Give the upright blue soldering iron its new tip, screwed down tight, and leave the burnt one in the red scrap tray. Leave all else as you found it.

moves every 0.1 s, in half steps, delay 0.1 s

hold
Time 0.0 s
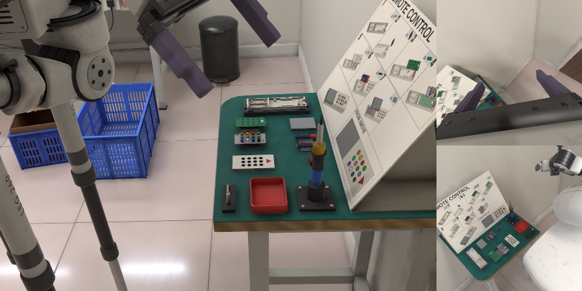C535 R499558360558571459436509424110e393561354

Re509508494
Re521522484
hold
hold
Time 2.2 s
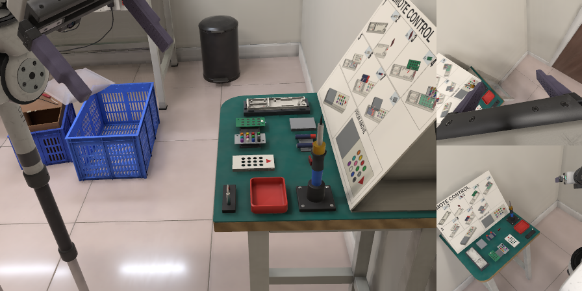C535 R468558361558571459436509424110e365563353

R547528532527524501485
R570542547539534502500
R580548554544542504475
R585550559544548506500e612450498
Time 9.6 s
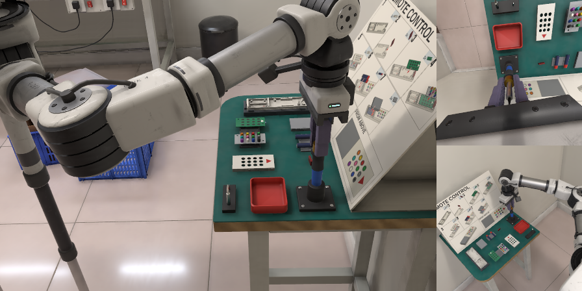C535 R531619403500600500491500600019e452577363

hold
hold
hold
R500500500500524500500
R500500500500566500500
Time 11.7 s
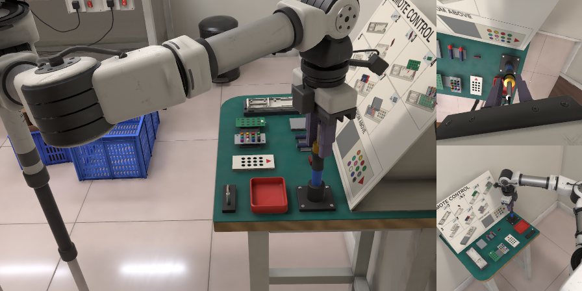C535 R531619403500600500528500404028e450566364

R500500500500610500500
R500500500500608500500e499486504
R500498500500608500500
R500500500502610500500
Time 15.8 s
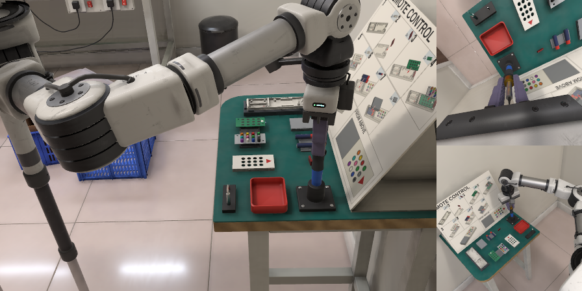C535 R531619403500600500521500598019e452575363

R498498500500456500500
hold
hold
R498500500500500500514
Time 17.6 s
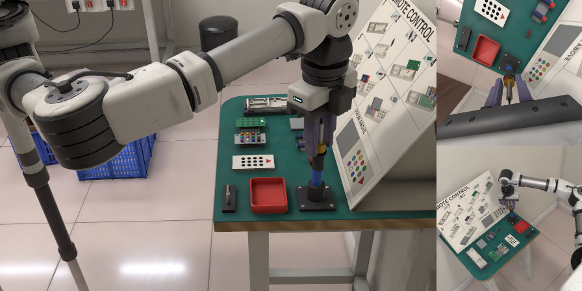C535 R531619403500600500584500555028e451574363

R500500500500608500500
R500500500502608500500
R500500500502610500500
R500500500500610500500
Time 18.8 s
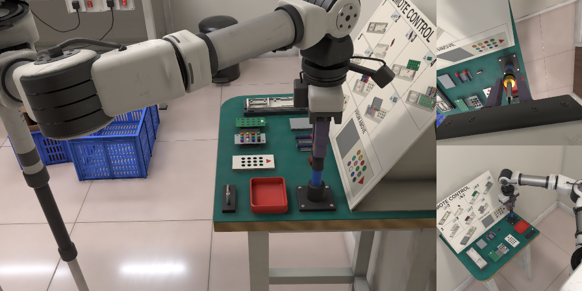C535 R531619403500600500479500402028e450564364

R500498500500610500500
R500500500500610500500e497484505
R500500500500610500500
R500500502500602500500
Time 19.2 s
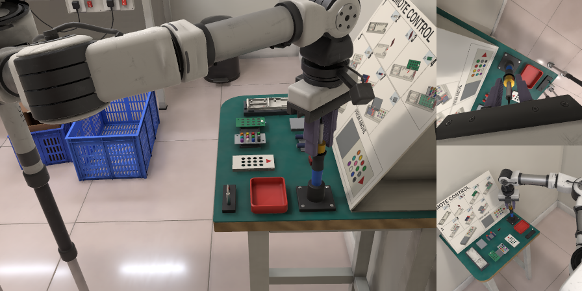C535 R531618403500600500416500446028e449560365

R500500500500566500500
R500500500
hold
R500500500500500500472
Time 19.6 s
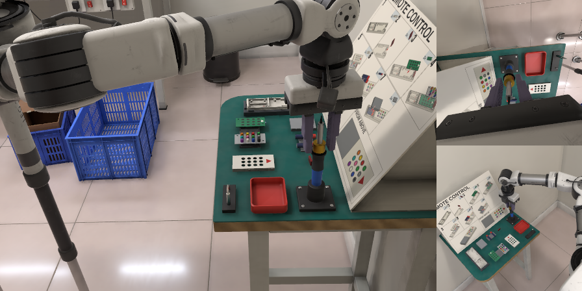C535 R531619403500600500400500492028e449558366

hold
hold
hold
hold
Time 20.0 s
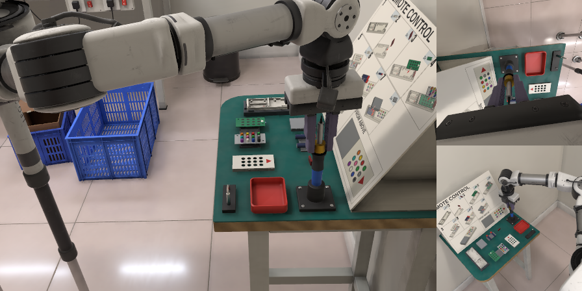C535 R531619403500600500400500492019e449558366

hold
R500500500500492500500
R500500500500456500500
R500500500500416500500
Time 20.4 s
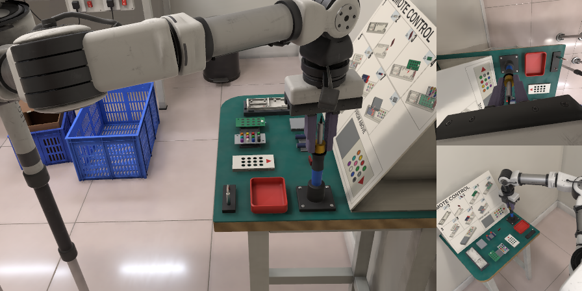C535 R531619403500600500401500487019e449558366

R500500500500396500500
R500500500500392500500
R500500500500390500500
R500500500500390500500
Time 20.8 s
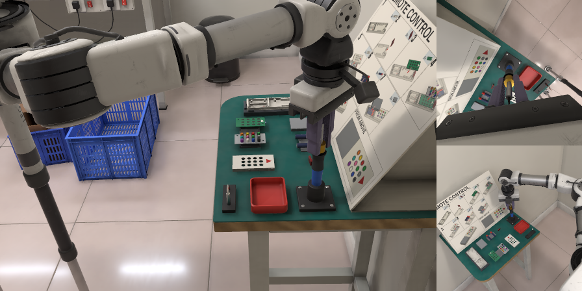C535 R531619403500600500436500424019e449562365

R500500500500390500500
R500500500500390498500
R500500500500390498500
R500500500500392500500
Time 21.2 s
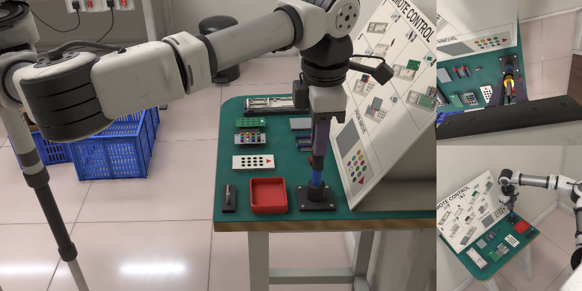C535 R531618403500600500509500400019e450565364

R500498500500392500500
R500498502500390500500
R500498502500390500500
R500498502500390500500
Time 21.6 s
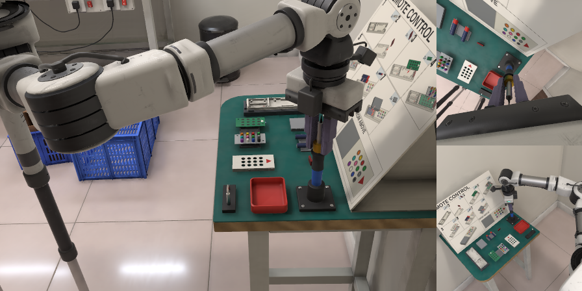C535 R531618403500600500577500436019e450569364

R500498502500390500500
R500498502500390498500
R500498502500392498500
R500498502500392500500
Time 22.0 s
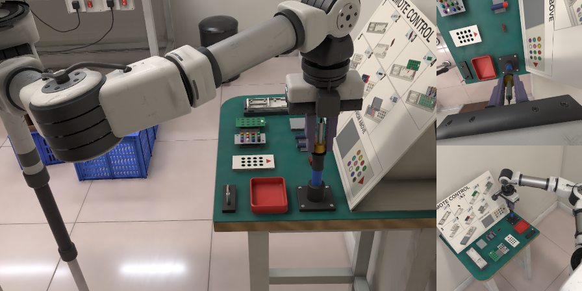C535 R531618403500600500600500509019e451572363

R500498502500390500500
R500498502500390500500
R498498502500390500500
R498498500500390500500
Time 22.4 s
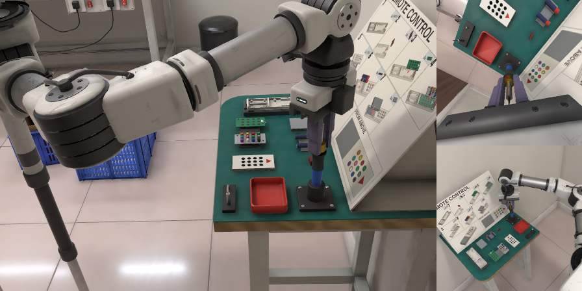C535 R531618403500600500564500577019e452574363

R498498500500390500500
R498498500500398500500
R498498500500434500500
hold
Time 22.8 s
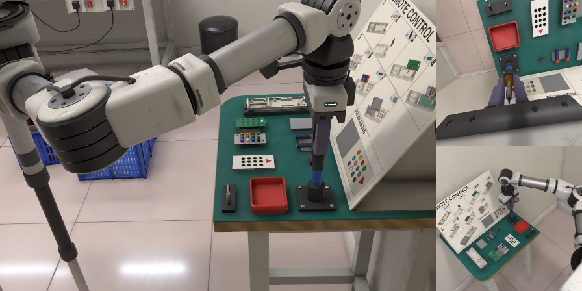C535 R531618403500600500496500600019e452576363

hold
hold
R498500500500500500515
R498500500500500500509
hold
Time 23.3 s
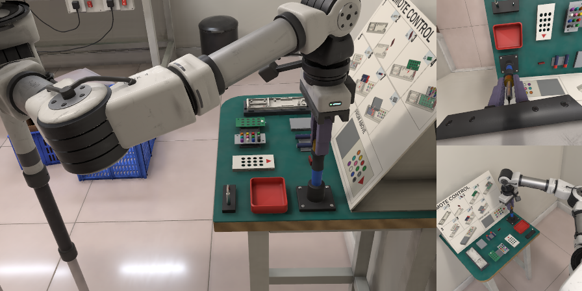C535 R531618403500600500491500600019e452576363

hold
hold
hold
R500500500500524500500
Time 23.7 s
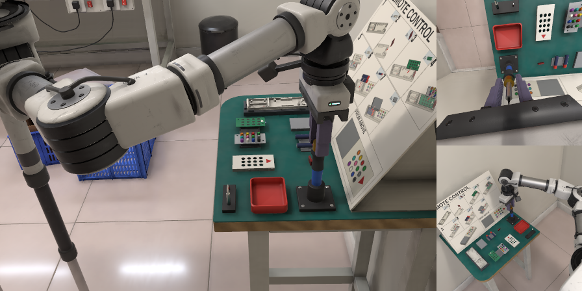C535 R531618403500600500491500600028e452576363

R500500500500566500500
R500500500500598500500
R500500500500608500500e500500500
R500500500500610500500
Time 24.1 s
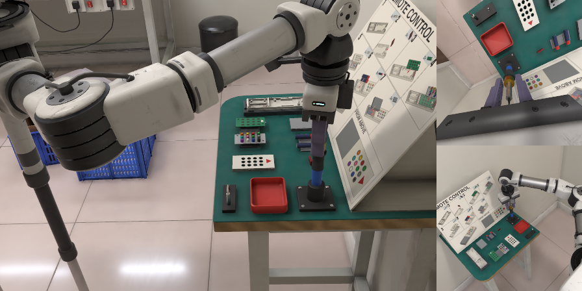C535 R531618403500600500539500592028e452575363

R502500500502610500500
R502498500502608500500
R500500500500608500500
R500500500500610500500
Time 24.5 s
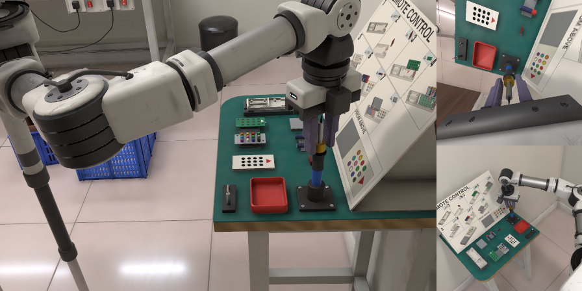C535 R531618403500600500593500537028e452574363

R500500500500610500500
R500500500500610500500
R500500500500608500500
R500500500500608500500
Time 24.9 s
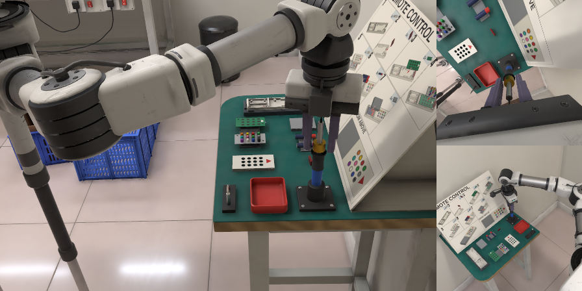C535 R531618403500600500592500460028e451571363

R500500500500610500500
R500500500500610500500
R500500500500610500500
R500500500502608500500
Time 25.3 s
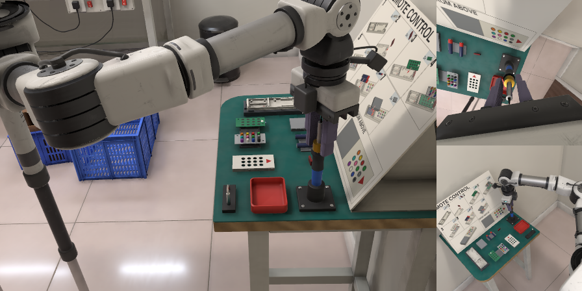C535 R531618403500600500537500407028e450568364

R500500500500608500500
R500500500500610500500
R500498502500610500500
R500500500500608500500
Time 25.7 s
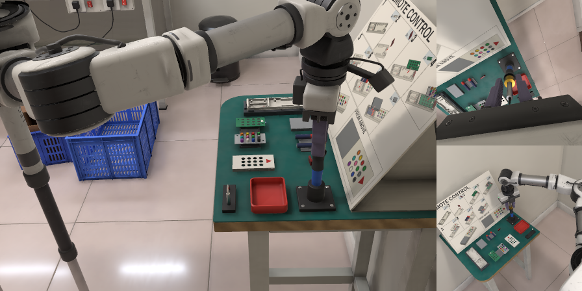C535 R531618403500600500460500408028e450564365

R500500500500608500500e496488503
R500500500500610500500
R500500500500610500500
R500500500502586500500
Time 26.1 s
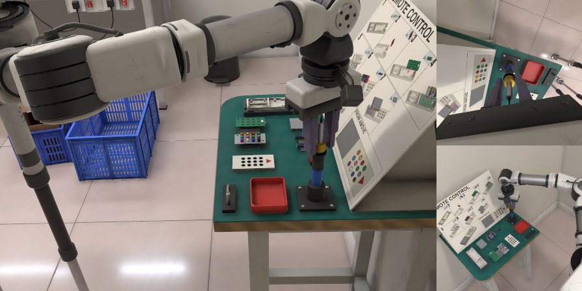C535 R531618403500600500407500463028e449561365

R500500500500544500500
hold
hold
R500500500502500500472
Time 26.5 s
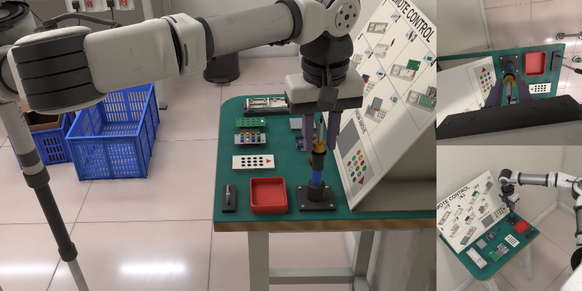C535 R531618403500600500400500492028e449558366

hold
hold
hold
hold
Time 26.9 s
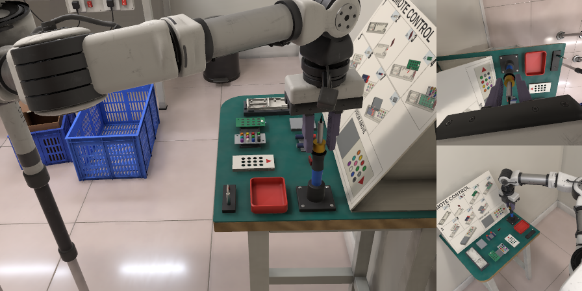C535 R531618403500600500400500492020e449558366

hold
R500500500500476500500
R500498500498434500500
R500498500498402500500
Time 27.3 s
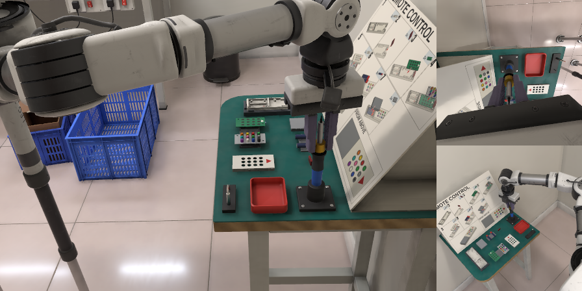C535 R531618403500600500402500480019e449559366

R500498500500392500500
R500498500500392500500
R500498500500392498500
R500498500500390500500
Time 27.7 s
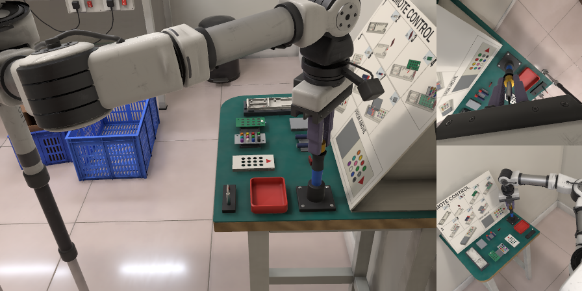C535 R531618403500600500443500418019e449563365

R500496500500390500500
R500496500500390498500
R500496500500390498500
R500496500500390500500
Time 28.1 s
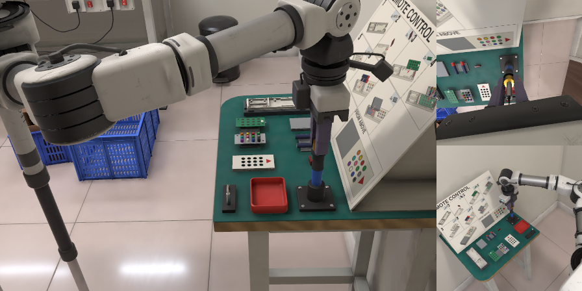C535 R531618403500600500519500402019e450566364

R500496502500392500500
R500496502500392500500
R500494502500390500500
R500494500500390500500
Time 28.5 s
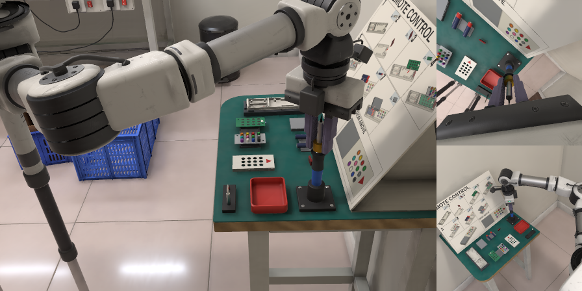C535 R531618403500600500582500443019e451569364

R500494502500390500500
R500494502500390500500
R500494502500390498500
R500494502500392498500
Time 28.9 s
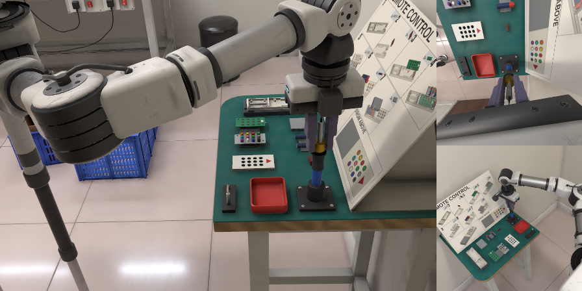C535 R531618403500600500598500519019e451572363

R500494502500392500500
R500492502500390500500
R500492500500390500500
R500492500500390500500
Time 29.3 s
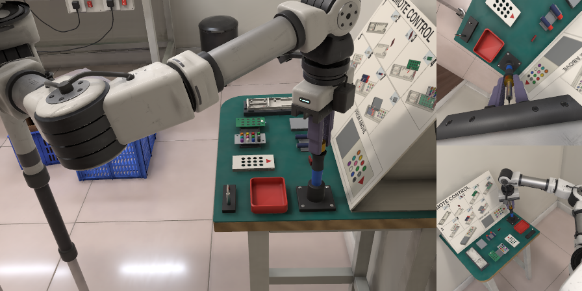C535 R531618403500600500556500583019e452574363

R500492500500390500500
R498498500500414500500
R500502500500456500500
R500502500
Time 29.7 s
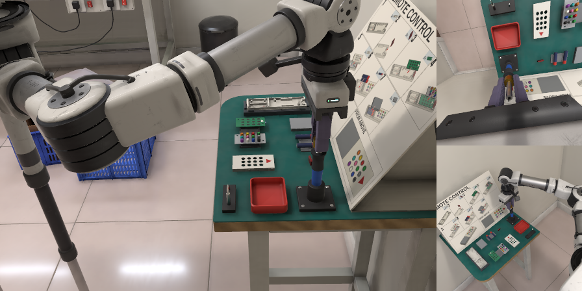C535 R531617403500600500493500600019e452576363

hold
hold
R500498500
R500496500
R500492500
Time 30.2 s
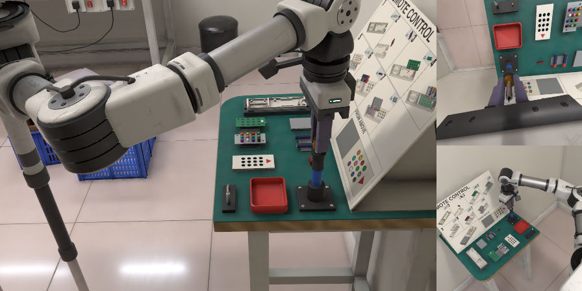C535 R531617403500600500491500600019e452576363

R500488500
R500480500
R500472500e499472504
R500456500e495454507
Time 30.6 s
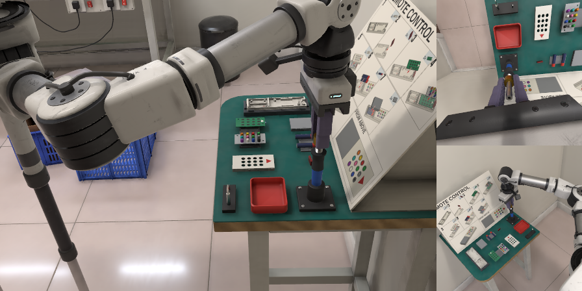C535 R531614403500600500491500600019e452574364

R500442500e498452511
R500436500
R500442500
R500464500
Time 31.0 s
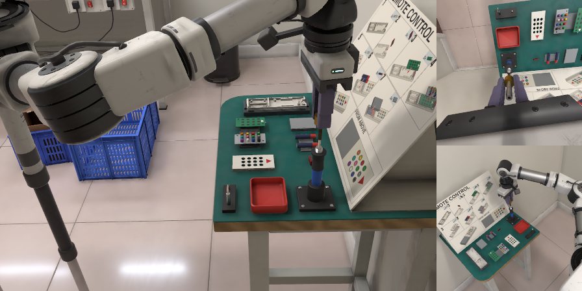C535 R531604403500600500491500600019e452566366

hold
hold
R500500500
R499500504500504500500
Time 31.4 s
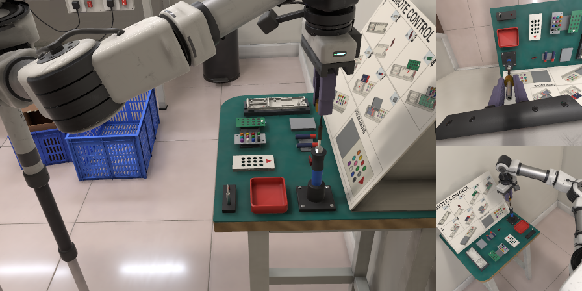C535 R531599403500600500491500600019e452563366

R491500528500526500500
R484502554500550500500
R478506576500576500500
R475516582500592500500
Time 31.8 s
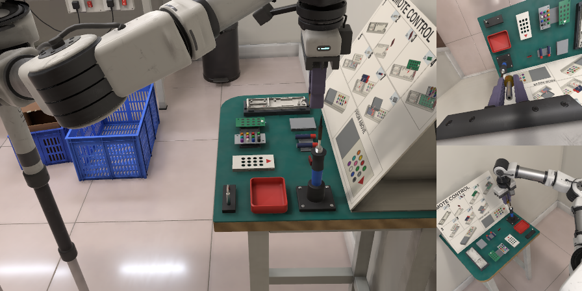C535 R529599410500600500516500599019e452562367

R478534574502600502500
R483550558502602502500
R489572539502604500500
R492588524500604500500
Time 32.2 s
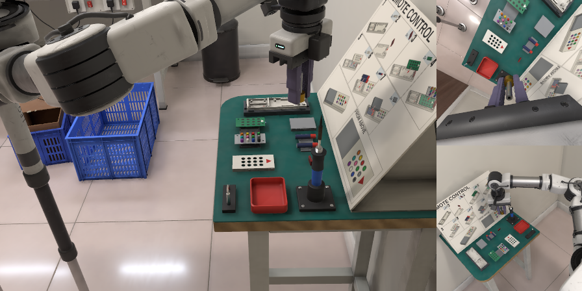C535 R525607424500600500577500564019e454560370

R496600509500600500500
R500606502502590500500
R500606500502564500500
R500600500500534500500
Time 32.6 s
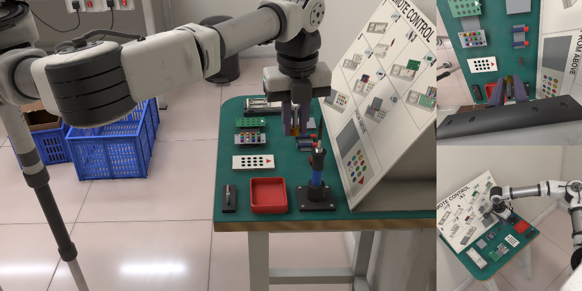C535 R525629426500600500600500502019e455564369

R500580500500512498500
R500558500
R500538500500500500500
R500528500
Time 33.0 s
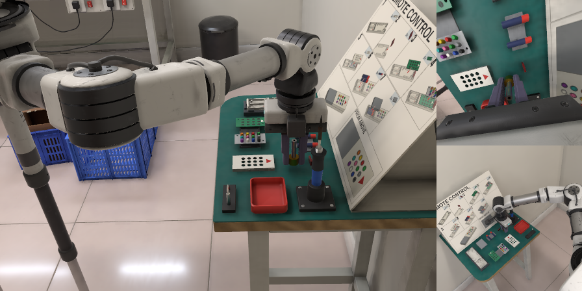C535 R525644426500600500600500493019e457572368

R500516500
hold
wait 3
R502500500
hold
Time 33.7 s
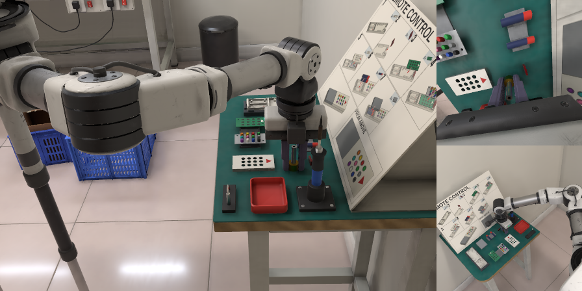C535 R524647426500600500600500493019e457574368

hold
hold
R500500500500500500515
hold
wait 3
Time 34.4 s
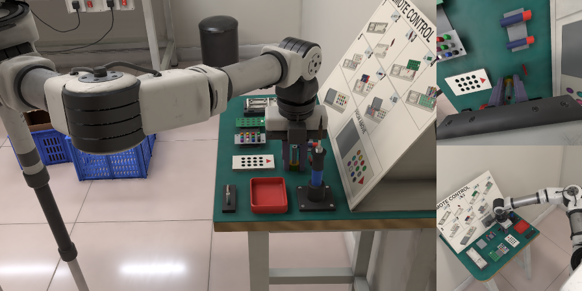C535 R525647426500600500600500493023e458574368

hold
R500484500
R500456500
R500424498499510496500
